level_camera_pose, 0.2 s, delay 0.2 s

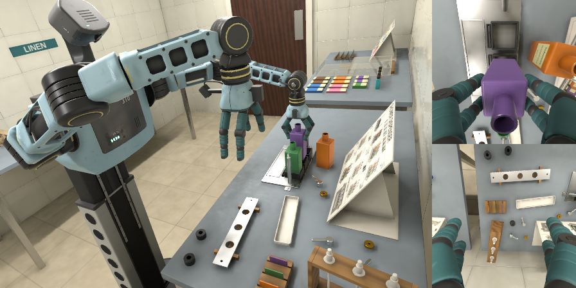R 17 283 551, 0 100 0, 47 0 88, 112, tips 19 -66 131, 19 66 131, -19 66 131, -19 -66 131. L 249 531 1002, 0 100 0, 87 0 -50, 48, tips 19 32 131, 19 -32 131, -19 -32 131, -19 32 131. Base. Camera 686, -8 46 89, 99 17 0
R504571388500600500547500588112t500500500i500500500m500500500r500500500 L562633500500600500587500450048t500500500i500500500m500500500r500500500 B500500500

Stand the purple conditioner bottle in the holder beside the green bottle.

L562635501501600500587499451033t500481495i500530490m500530490r500470490
